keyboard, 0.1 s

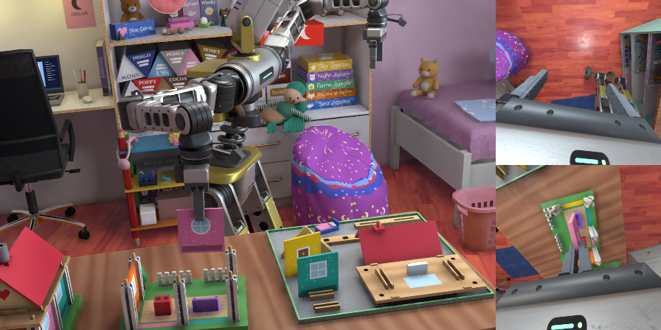R -134 548 1139, -4 100 0, 4 0 -100, 5. L 422 457 2093, 0 100 0, -37 0 -93, 110. Base. Camera 1608, -2 36 93, 100 6 0

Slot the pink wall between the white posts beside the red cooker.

R> a19 r2 s9 x5
